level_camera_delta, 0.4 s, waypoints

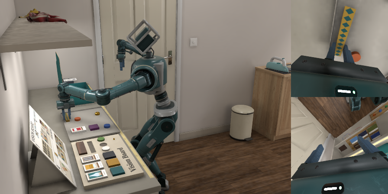R -209 563 2418, 0 100 0, -7 0 -100, 110. L -536 744 1761, 0 100 0, 92 0 39, 24. Base. Camera 767, -1 33 95, 100 2 0

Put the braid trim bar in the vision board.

L500494500500500500489 B500500500
